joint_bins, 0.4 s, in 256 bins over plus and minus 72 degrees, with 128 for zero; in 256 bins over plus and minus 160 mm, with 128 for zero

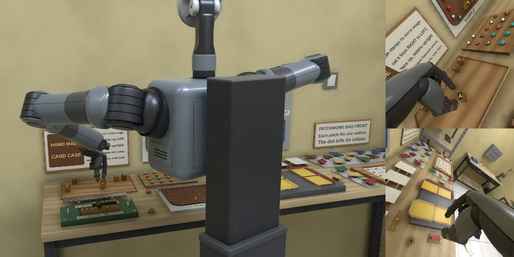R joints 107 121 -118 142 84 -111 167, 318 -457 223, 1 0 -100, -65 -76 0, 12, tips 16 26 123, 25 66 125, 6 44 75, -13 40 67. L joints 78 44 -97 87 69 -26 28, 653 28 59, 1 -1 -100, -70 71 -1, 12, tips 16 -26 123, 25 -66 125, 6 -44 75, -13 -40 66. Torso joints 714. Base. Camera -787 705 578, 77 -61 -21, -62 -78 0

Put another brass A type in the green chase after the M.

128 128 128 128 128 128 128 34 128 128 128 128 128 128 128 128 128 128 128 128 127 128 128 128 126 128 130 33 128 128 128 128 128 128 128 128 128 128 128 128 128 128 128 128
